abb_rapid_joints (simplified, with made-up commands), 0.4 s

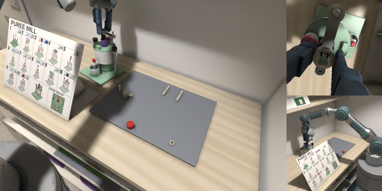R joints -21 46 62 2 73 -62, 669 251 221, -3 2 -100, -99 13 4, 32. Torso joints 234. Base. Camera 113 -322 546, 64 36 -68, 54 -84 6
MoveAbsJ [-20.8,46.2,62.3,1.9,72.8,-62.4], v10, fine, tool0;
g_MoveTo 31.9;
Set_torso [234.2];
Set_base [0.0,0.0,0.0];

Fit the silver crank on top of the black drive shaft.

MoveAbsJ [-20.8,46.5,63.2,1.8,71.5,-62.5], v30, fine, tool0;
g_MoveTo 22.6;
Set_base [0.1,0.0,0.0];
